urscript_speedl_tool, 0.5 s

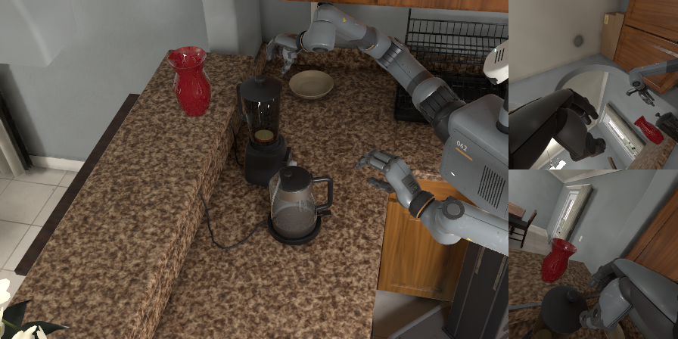R -4 1041 1567, -30 93 18, -51 -32 79, 47, tips 17 15 124, 26 78 125, 6 79 125, -15 79 121. L 203 996 1021, -67 42 61, 22 90 -38, 37, tips 17 -21 123, 26 -74 125, 6 -74 125, -15 -74 121. Camera 1540, -5 69 72, 100 7 0

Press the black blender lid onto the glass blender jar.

speedl(in_tool([-0.007, -0.012, -0.017, -0.09, 0.04, 0.00]), a=5) # right
rq_move(131) # right
set_thumb([0.000, 0.000, 0.000]) # right
set_index([0.000, 0.000, 0.000]) # right
set_middle([0.000, 0.000, 0.000]) # right
set_ring([0.000, 0.000, 0.000]) # right
speedl(in_tool([0.000, 0.000, 0.000, 0.00, 0.00, 0.00]), a=5) # left
rq_move(156) # left
set_thumb([0.000, 0.000, 0.000]) # left
set_index([0.000, 0.000, 0.000]) # left
set_middle([0.000, 0.000, 0.000]) # left
set_ring([0.000, 0.000, 0.000]) # left
